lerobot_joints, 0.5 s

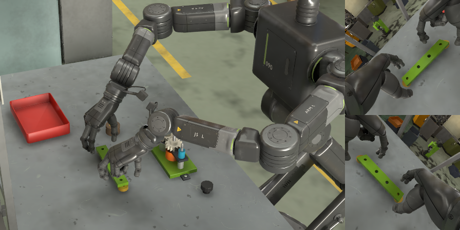R joints 86 28 -92 79 63 -51 44, 622 -81 48, 0 7 -100, 95 30 2, 71, tips 15 4 125, 24 89 125, 7 90 125, -10 40 66, -21 39 60. L joints 82 27 -86 79 58 -55 44, 621 71 49, 0 -7 -100, -96 29 -2, 71, tips 15 -4 125, 24 -90 126, 7 -90 125, -10 -41 66, -21 -39 60. Torso joints 285. Base. Camera 1080 1219 1106, -39 -73 -57, -90 43 6
{"right_j1.pos": 85.7, "right_j2.pos": 28.2, "right_j3.pos": -92.0, "right_j4.pos": 78.5, "right_j5.pos": 62.7, "right_j6.pos": -50.9, "right_j7.pos": 43.5, "right_grip.pos": 74, "right_thumb_x.pos": 14.6, "right_thumb_y.pos": 3.7, "right_thumb_z.pos": 124.6, "right_index_x.pos": 24.1, "right_index_y.pos": 89.5, "right_index_z.pos": 125.4, "right_middle_x.pos": 6.5, "right_middle_y.pos": 89.9, "right_middle_z.pos": 124.9, "right_ring_x.pos": -10.0, "right_ring_y.pos": 39.9, "right_ring_z.pos": 65.9, "right_little_x.pos": -21.3, "right_little_y.pos": 38.9, "right_little_z.pos": 59.5, "left_j1.pos": 82.0, "left_j2.pos": 26.9, "left_j3.pos": -85.9, "left_j4.pos": 78.7, "left_j5.pos": 58.4, "left_j6.pos": -55.0, "left_j7.pos": 43.8, "left_grip.pos": 74, "left_thumb_x.pos": 15.2, "left_thumb_y.pos": -3.8, "left_thumb_z.pos": 124.6, "left_index_x.pos": 24.1, "left_index_y.pos": -89.5, "left_index_z.pos": 125.6, "left_middle_x.pos": 6.5, "left_middle_y.pos": -89.6, "left_middle_z.pos": 125.0, "left_ring_x.pos": -9.8, "left_ring_y.pos": -40.7, "left_ring_z.pos": 65.6, "left_little_x.pos": -21.4, "left_little_y.pos": -39.1, "left_little_z.pos": 59.6, "t1.pos": 284.7, "forward.pos": 0.0, "left.pos": 0.0, "turn_left.pos": 0.0}

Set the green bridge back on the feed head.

{"right_j1.pos": 83.5, "right_j2.pos": 27.8, "right_j3.pos": -92.3, "right_j4.pos": 77.4, "right_j5.pos": 60.7, "right_j6.pos": -49.3, "right_j7.pos": 44.5, "right_grip.pos": 39, "right_thumb_x.pos": 14.7, "right_thumb_y.pos": 20.2, "right_thumb_z.pos": 124.6, "right_index_x.pos": 24.1, "right_index_y.pos": 69.6, "right_index_z.pos": 125.4, "right_middle_x.pos": 6.5, "right_middle_y.pos": 70.2, "right_middle_z.pos": 125.0, "right_ring_x.pos": -10.0, "right_ring_y.pos": 39.9, "right_ring_z.pos": 65.4, "right_little_x.pos": -21.1, "right_little_y.pos": 39.6, "right_little_z.pos": 58.7, "left_j1.pos": 79.8, "left_j2.pos": 26.2, "left_j3.pos": -86.2, "left_j4.pos": 77.0, "left_j5.pos": 57.2, "left_j6.pos": -52.8, "left_j7.pos": 43.1, "left_grip.pos": 39, "left_thumb_x.pos": 15.3, "left_thumb_y.pos": -20.3, "left_thumb_z.pos": 124.6, "left_index_x.pos": 24.1, "left_index_y.pos": -71.0, "left_index_z.pos": 125.6, "left_middle_x.pos": 6.5, "left_middle_y.pos": -69.8, "left_middle_z.pos": 125.1, "left_ring_x.pos": -9.8, "left_ring_y.pos": -40.7, "left_ring_z.pos": 65.7, "left_little_x.pos": -20.8, "left_little_y.pos": -39.1, "left_little_z.pos": 59.1, "t1.pos": 284.7, "forward.pos": 0.0, "left.pos": -0.1, "turn_left.pos": 0.0}
